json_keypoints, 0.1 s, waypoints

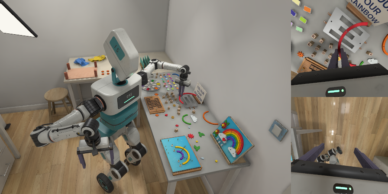R 330 -420 233, 0 0 -100, -64 -77 0, 128. L 243 564 90, 0 0 -100, 99 10 0, 11. Base. Camera 859 -707 1064, -51 63 -59, 77 64 2
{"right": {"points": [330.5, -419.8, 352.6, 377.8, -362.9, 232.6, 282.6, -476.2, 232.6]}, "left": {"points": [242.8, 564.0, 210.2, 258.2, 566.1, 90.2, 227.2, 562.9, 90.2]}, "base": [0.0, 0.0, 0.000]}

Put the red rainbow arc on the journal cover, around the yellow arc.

{"right": {"points": [330.6, -420.5, 352.6, 377.5, -363.2, 232.7, 282.9, -477.0, 232.6]}, "left": {"points": [298.7, 480.9, 210.2, 308.8, 478.6, 90.2, 289.1, 483.8, 90.2]}}
